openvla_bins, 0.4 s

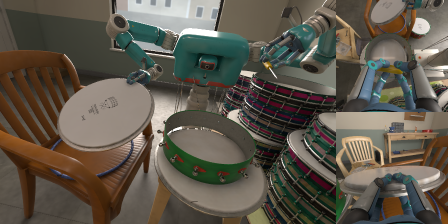R -173 -131 697, -47 45 -76, -66 39 64, 2, tips 0 -8 127, 10 0 124, 0 7 119, -8 0 119. L 325 -165 494, -71 58 40, -38 -80 47, 18, tips 0 15 122, 15 0 122, 0 -16 122, -16 0 122. Camera 959, 11 -88 -46

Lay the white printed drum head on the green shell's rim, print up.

151 118 113 113 99 99 0 128 128 128 128 128 128 128 128 128 128 128 128 128 128 128 128 128 128 6 128 128 128 128 128 128 128 128 128 128 128 128
